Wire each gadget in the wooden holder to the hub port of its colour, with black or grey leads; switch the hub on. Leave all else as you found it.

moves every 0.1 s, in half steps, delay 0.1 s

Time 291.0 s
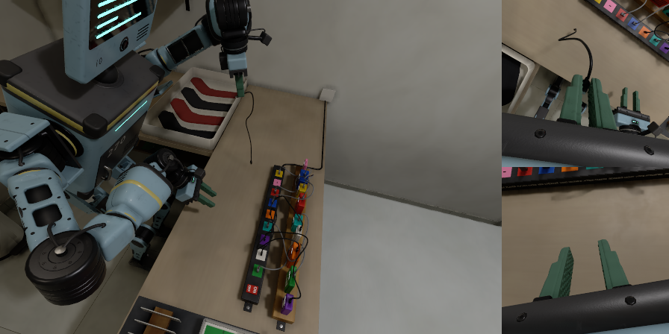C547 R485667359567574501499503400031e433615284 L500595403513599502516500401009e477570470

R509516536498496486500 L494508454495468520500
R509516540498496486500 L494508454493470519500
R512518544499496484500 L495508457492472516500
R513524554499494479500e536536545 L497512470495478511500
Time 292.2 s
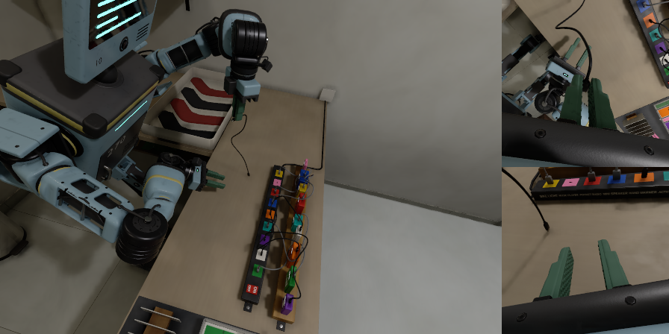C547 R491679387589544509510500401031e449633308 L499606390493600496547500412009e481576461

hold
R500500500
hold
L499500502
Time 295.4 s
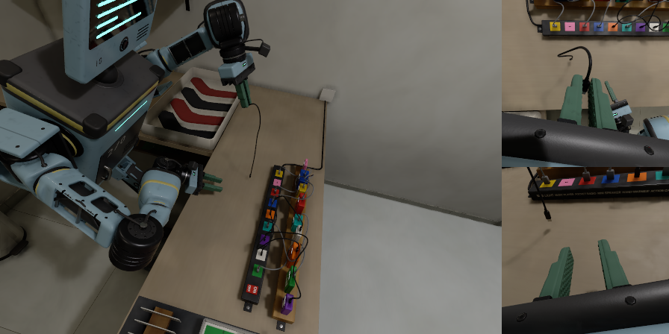C547 R489679383590543510511500401031e447633304 L506599398532593483453500412009e480576478

R500500500 L500522500
L500524500
L499524502
L499522502
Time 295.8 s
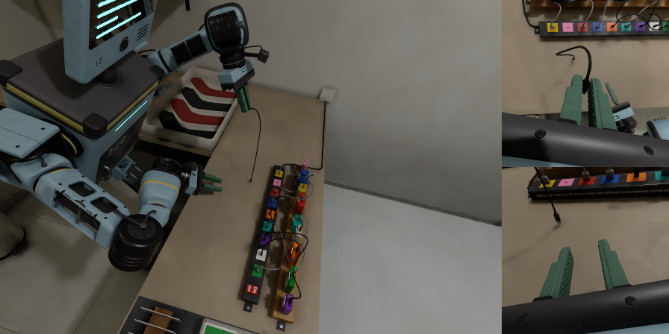C547 R489679382590543510511500401031e447633304 L506604398532593482453500412009e481579479

L500516500
L501510498
hold
L500502500
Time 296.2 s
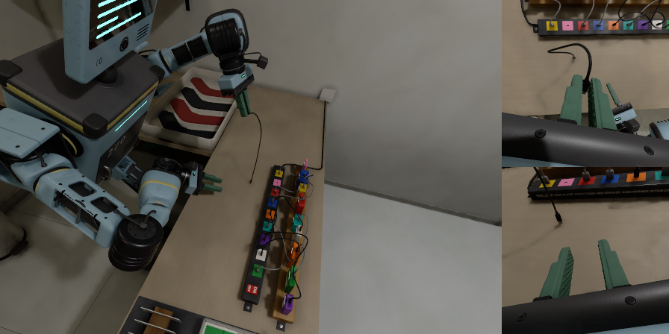C547 R489679382590543510511500401031e447633304 L506607398532593482453500412009e482580480

hold
hold
R512502508499504502500
R527506518500506504500
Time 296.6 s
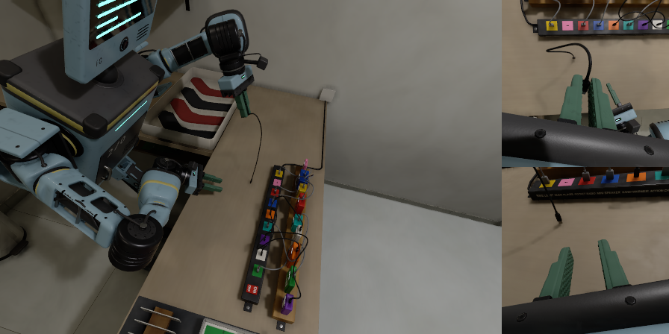C547 R489679382589544509510500401031e447633305 L506607398532593482453500412009e482580480

R543512530500510509500
R554516539499516511500
R563516545499518511500e531506572
R563516545499516511500
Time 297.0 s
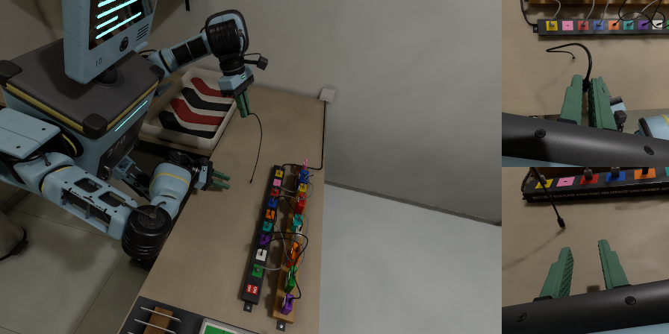C547 R499682390587549501501500400031e453635317 L506607398532593483453500412009e482580480

R560516541499516511500
R556516535500514509500
R549516522499510506500
R540516509501504503500
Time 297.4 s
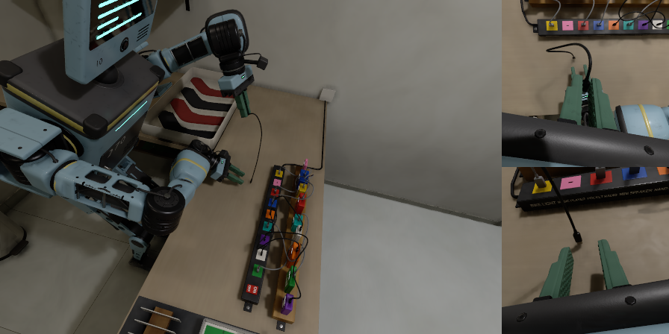C547 R512685398582556491489499401031e456637330 L506607398532593482453500412009e482580480

R533514501
R528512498
R520510496500500500500
R511506496
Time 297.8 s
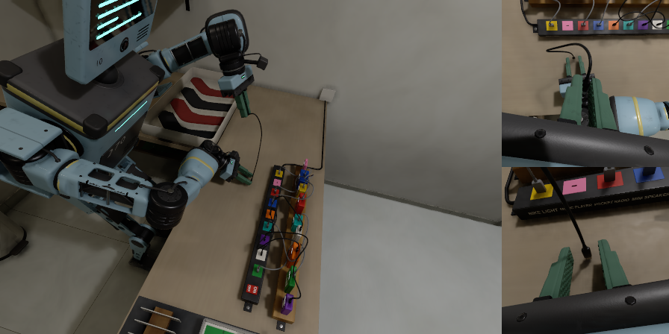C547 R519688399582556490488500401031e456638332 L506607398532593482453500412009e482580480

hold
hold
R500500500500500500469
hold
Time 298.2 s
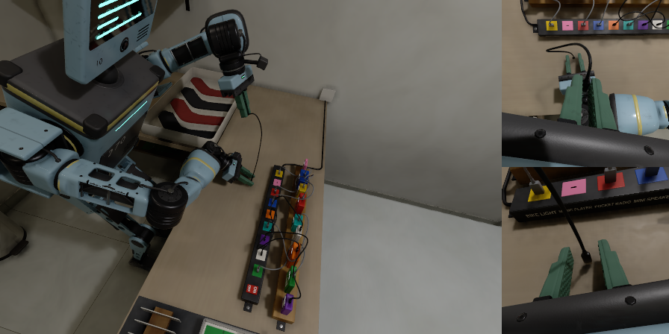C547 R520689398582557490488500401031e456638332 L506607398532593482453500412009e482581480

hold
hold
hold
hold
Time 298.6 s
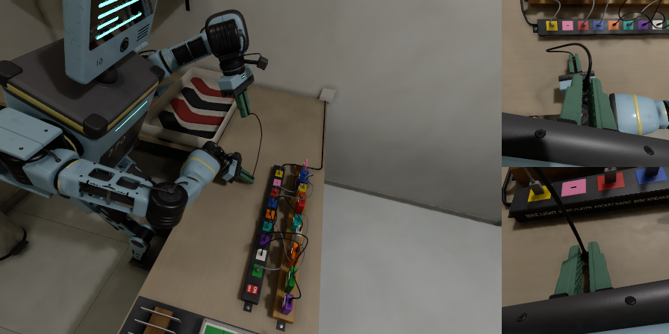C547 R520689398582557490488500401009e456638332 L506607398532593482453500412009e482581480

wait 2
R500488496 L505508503499498497500
R500472491499502497500 L515518505497498492500
R501452485 L527534509494496486500
R501436480499502497500 L538550513493494479500e504522533
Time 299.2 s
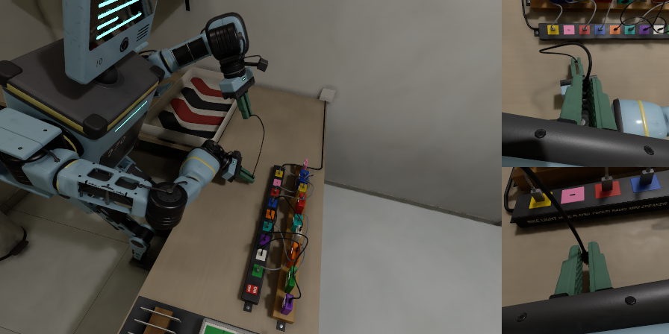C547 R520683396582555489487499401009e456635330 L509611399538591481454500411009e483583483

R503438472500504496500 L546560516491492473500
R502446465499506493500 L552564517488492470500
R502462461499506493500 L559570521488490467500
R504472457499506493500 L563572522487490464500
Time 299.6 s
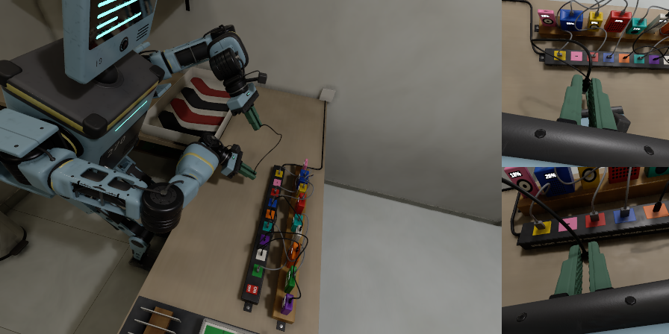C547 R520671389584552486484500401009e456629323 L520625403558578478461503408009e484591491

R503476454499506493500 L563574522485490463500
R502476456499506493500e493478470 L562574524485490463500
R503478463498506495500e495482479 L560574523487490464500
R501480471498506495500 L556574522487490464500
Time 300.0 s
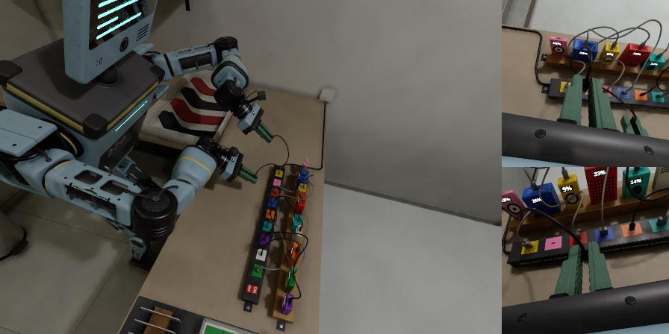C547 R521666380586548482479500402009e454626317 L534642408578557476469502405009e485605497

R502482479498506495500 L553574520488492467500
R502484483498504495500 L545568518488492470500
R501488489 L535552515491494478500
R501492494501502498500 L522534509494496486500
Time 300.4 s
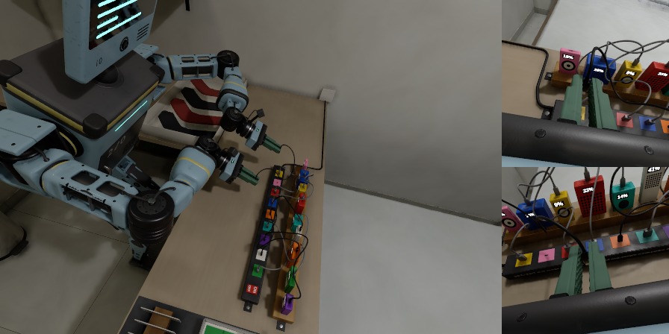C547 R521663376587544479477500403009e454624315 L543657412590538477475500403009e485619499

R499496497 L511514505497498492500
hold
R500500500
hold
L504500500
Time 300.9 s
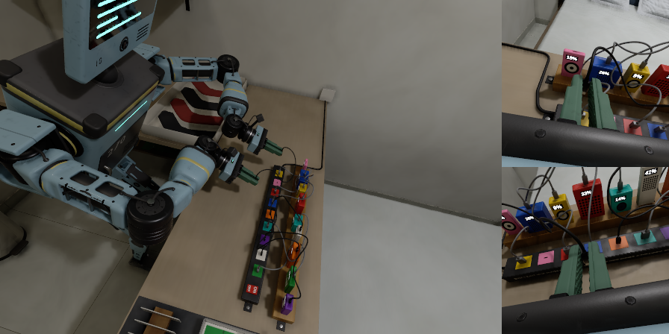C547 R521662376587544478476500403009e454624314 L545659412591534477476500403009e485621499

L515500501504500500500
L531502500509500500500
L554504500514500498500e509484478
L572506500519500498500
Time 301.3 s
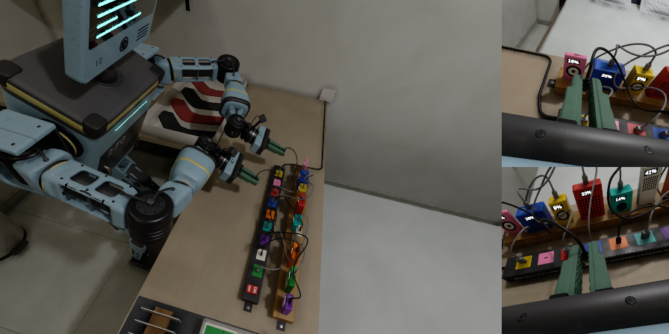C547 R521662376587544478476500403009e454624314 L550659412591535479476504403009e486620496

L579504499521500499500
L572508498518500500500
L556508499512500499500
L539510497507500499500
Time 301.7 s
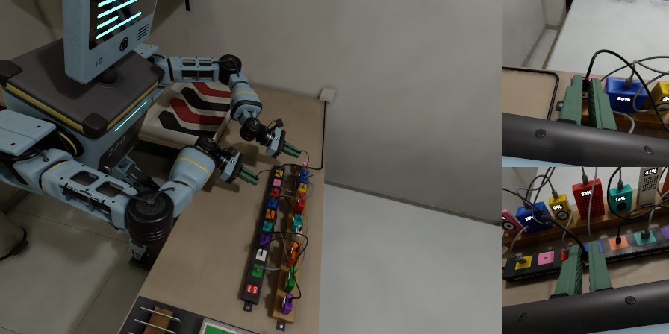C547 R521662376587544478476500403009e454624314 L566660412592537484476518405009e488618489

L522510496
L513508497
L508506497
L508508497
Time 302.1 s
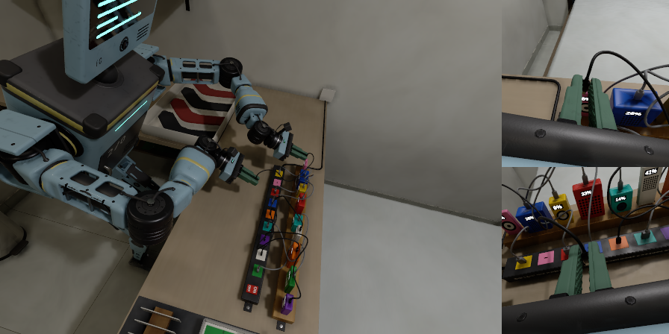C547 R521662376587544478476500403009e454624314 L571662412592537485476520405009e489619486

L507508499
L505508498
L507506499503500504500
L508506497503500508500
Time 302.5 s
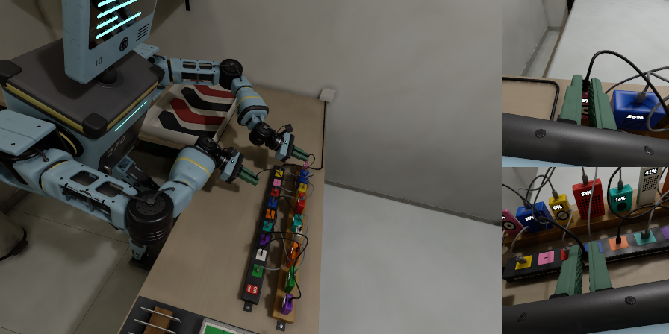C547 R521662376587544478476500403009e454624314 L573663411592537485476520405009e489620485

L510508498502500510500
L511508496503500508500
L510508498502500505500
L507506499
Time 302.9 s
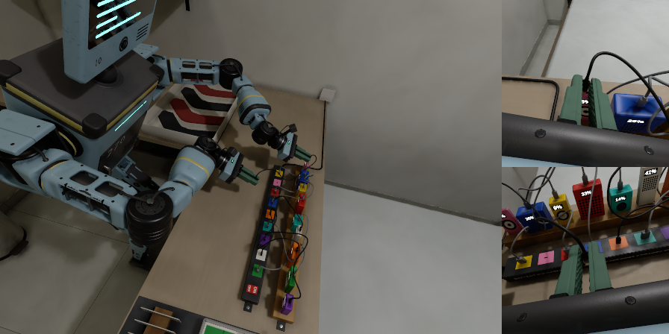C547 R521662376587544478476500403009e454624314 L574663411590542485475521405009e489618483

L496504498500502496500
L487504496499502488500
L483506494498502486500
L487504491500502487500
